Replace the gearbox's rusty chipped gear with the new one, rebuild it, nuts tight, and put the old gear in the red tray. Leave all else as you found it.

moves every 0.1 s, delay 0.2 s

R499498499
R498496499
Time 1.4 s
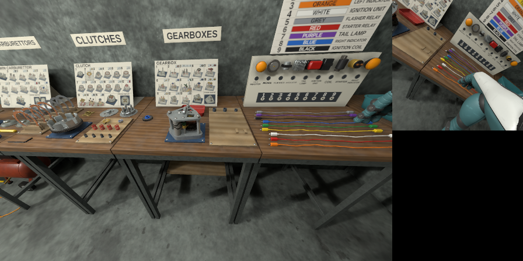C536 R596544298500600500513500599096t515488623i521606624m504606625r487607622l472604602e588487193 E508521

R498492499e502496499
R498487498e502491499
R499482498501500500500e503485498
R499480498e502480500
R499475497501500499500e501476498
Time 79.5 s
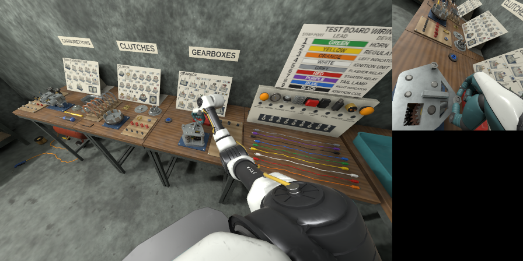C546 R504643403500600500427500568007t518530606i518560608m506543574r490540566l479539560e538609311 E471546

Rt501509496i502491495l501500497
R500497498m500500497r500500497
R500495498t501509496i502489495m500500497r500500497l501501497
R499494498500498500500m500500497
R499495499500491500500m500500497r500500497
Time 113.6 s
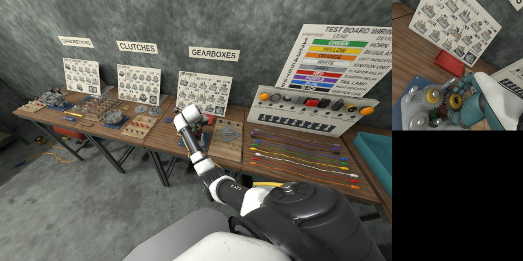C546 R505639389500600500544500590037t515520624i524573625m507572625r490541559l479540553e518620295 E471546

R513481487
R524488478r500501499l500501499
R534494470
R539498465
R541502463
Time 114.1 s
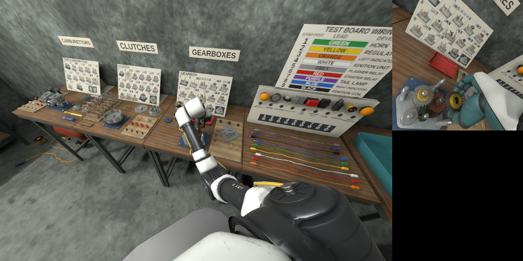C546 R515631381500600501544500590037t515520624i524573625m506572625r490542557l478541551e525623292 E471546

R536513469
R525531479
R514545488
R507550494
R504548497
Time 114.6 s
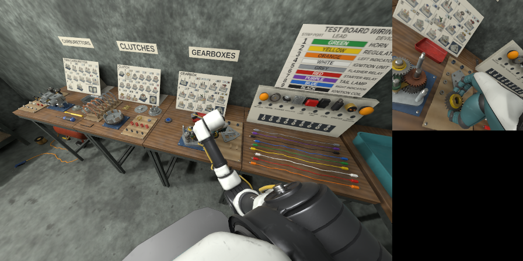C546 R530643368499600501543500590037t515520624i524573625m506572625r490542557l478541551e545630279 E471546

R502542499
R501534499
R500525499
R499514499
R499506499
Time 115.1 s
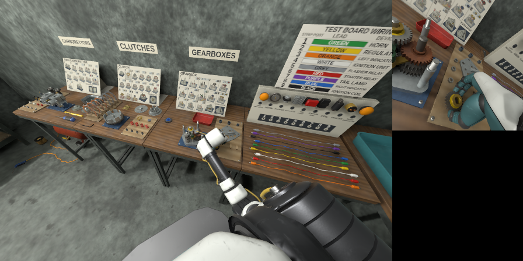C546 R531664368500600500544500590037t515520624i524573625m506572625r490542557l478541551e548633271 E471546

R499500499
hold
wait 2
Rt502521495i498489498m500489497r500501499l500501500
R499498499t500507499i499496500m500496499
Rt500499500i500501500m500501500r500499500l500499500
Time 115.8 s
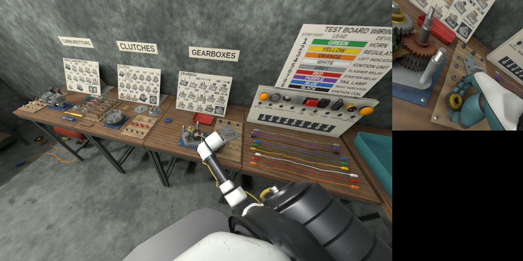C546 R531666368500600500544500590037t516520624i524573625m506572625r490543556l478541551e547633270 E471546

R499497499t500497500i501503500m500503500r500499500l500499500
Rt500496500i501505500m500505500
R500495500t500488500i500514500m500513500r500498503l500500503
R500487500t500490500i499510500m500511500r500499506l501499503
R499477500t500493500i499506500m500507500l501499506
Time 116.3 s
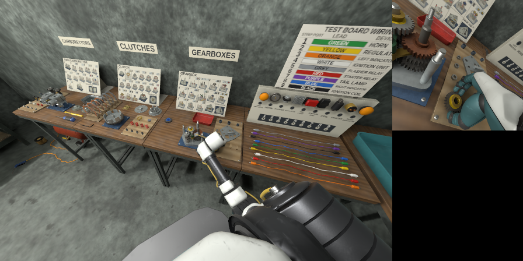C546 R531665368500600500544500590056t515511624i525583625m506581626r490541558l478540553e548633271 E471546

R499467499t500499500r500500503
R499460499r500500502l500499504
R499452500499500499500r500500502l500500502
R498448501499499499500l500500502
R492449504500494500500r500500502
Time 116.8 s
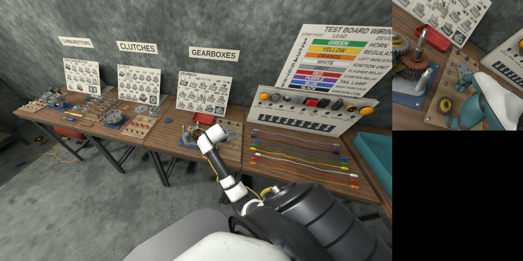C546 R531648368500600500544500590062t515508624i524585625m506585625r490540563l478539558e548631276 E471546

R485457508500489500500r500500502
R480474512500485500500
R477489514499482500500
R476498514500480500500
R475499514500480500500
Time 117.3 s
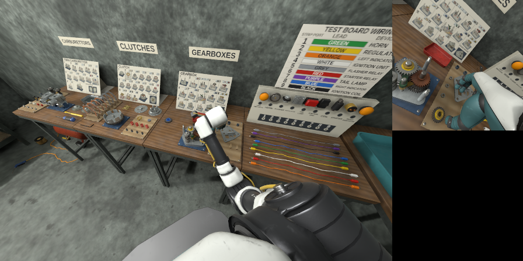C546 R523631373500600499521501598062t515508624i524585625m506585625r490540566l478539559e543627287 E471546

R475500514500481500500
R475498514501481501500
R476498514501481501500
R477499514500481500500
R476499514500481500500
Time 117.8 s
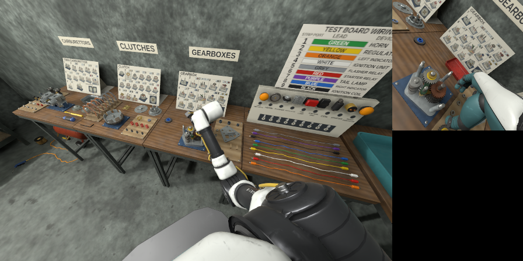C546 R510632381500600499486501599062t515508624i524585625m506585625r490540566l478539559e538625292 E471546

R476499514501481501500
R476499514501481501500
R477499513500481500500
R477498512500482500500
R480500511501484500500
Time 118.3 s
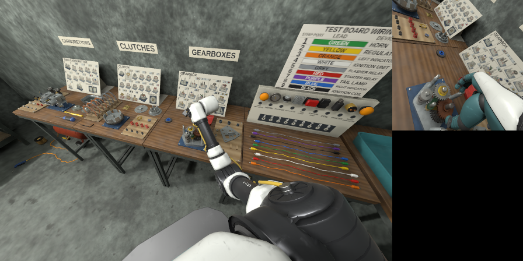C546 R498632389500600499453501588062t515508624i524585625m506585625r490540566l478539559e532619300 E471546

R485509508501488501500
R492519504500493501500
R497524500500497500500
R499524499
R500521498
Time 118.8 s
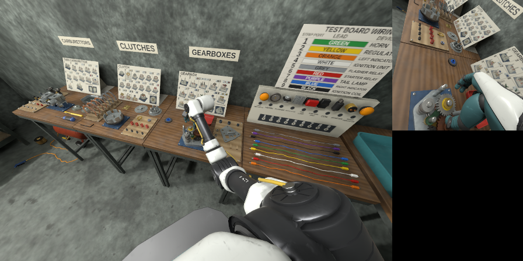C546 R493639392500600499440501580062t515508624i524585625m506585625r490540566l478539559e529617302 E471546

R500517498
R499510498
R499503499
hold
hold
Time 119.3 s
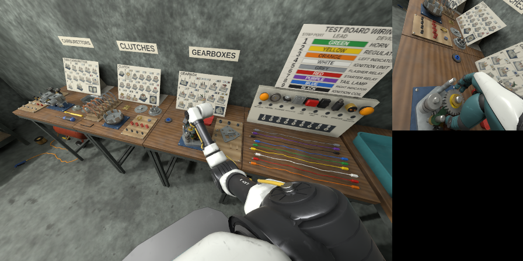C546 R493647392500600500440501580062t515508624i524585625m506585625r490540566l478539559e529619300 E471546

hold
Rt500505500i500495500m500495500
hold
Rt500505500i500495500m500495500
Rt500504500i500495500m500495500
Rt500504500i500495500m500495500
Rt500504500i500495500m500495500
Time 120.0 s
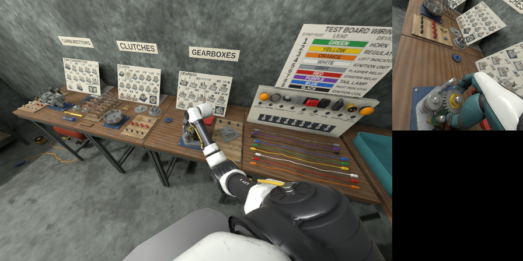C546 R493647392500600500440500580051t515513624i524580625m506580625r490540566l478539559e529619300 E471546

Rt500499500i500499500m500499500
Rt500511499i499495500m500496499r500500499l500500499
Rt501522496i499490498m500491497r500500497l501500497
Rt502530493i498486497m500487496
R500494498i499486497m500487496r500500497
R499487499t502529493i498484497m500485496r500500497l501500498
R499481499l500500498
